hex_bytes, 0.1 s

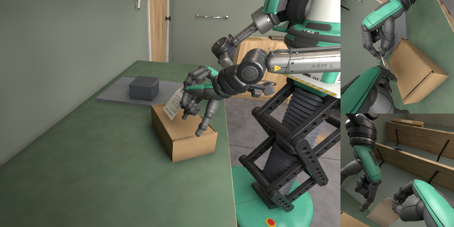R 67 249 559, -82 47 -33, -44 -88 -16, 0, tips 15 47 123, 24 58 125, 6 58 125, -10 43 56, -22 42 51. L 67 294 445, -39 91 -16, 35 -1 -93, 47, tips 15 -4 124, 15 -90 126, 6 -44 74, -10 -40 66, -22 -39 59. Base. Camera 425, 1 51 86, 100 -2 0

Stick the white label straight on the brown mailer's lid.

80B7EE8318027D57EAFFF8008008008008008008008008008008008008008008008008008008008008009878007B380080084D800800800800800800800800800800800800800
